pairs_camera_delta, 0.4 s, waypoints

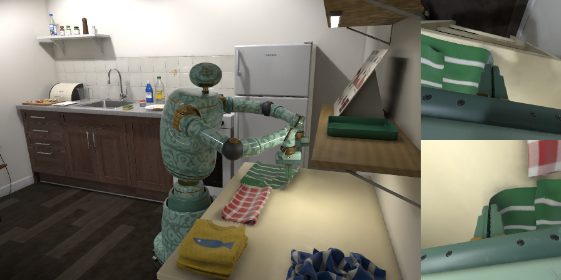R 370 175 1430, 10 96 24, -93 1 36, 2. L 490 101 1686, 11 96 24, 93 -2 -37, 2. Base. Camera 1392, -2 -96 -27

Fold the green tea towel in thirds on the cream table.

R: position x=-44 y=-34 z=+8 rotation rx=-1.5 ry=+1.2 rz=-4.1 grip=-2 | L: position x=-46 y=-34 z=+10 rotation rx=-1.8 ry=+1.1 rz=-3.5 grip=-1 | base forward=+0 left=+0 turn_left=+0.0
